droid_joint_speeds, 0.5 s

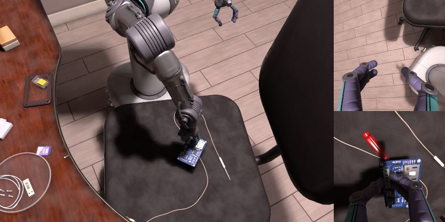R joints 135 41 -16 105 -43 -19 9, 282 -376 543, 9 -2 -100, 98 -17 9, 4, tips 0 -11 95, 8 4 96, -8 4 96. L joints 160 -9 25 134 43 0 11, 290 50 669, 38 -19 -91, -84 -48 -25, 35, tips 0 23 96, 8 -23 97, -8 -23 97. Torso joints 20. Camera 337 -774 1344, -17 51 -85, 95 31 0

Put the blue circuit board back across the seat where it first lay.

[0.04, 0.46, -0.12, -0.67, 0.25, -0.42, -0.08, 1.00, 0.000, 0.000, 0.000, 0.000, 0.000, 0.000, 0.000, 0.000, 0.000, 0.00, 0.00, 0.00, 0.00, 0.00, 0.00, 0.00, 0.58, 0.000, 0.000, 0.000, 0.000, 0.000, 0.000, 0.000, 0.000, 0.000, 0.000]
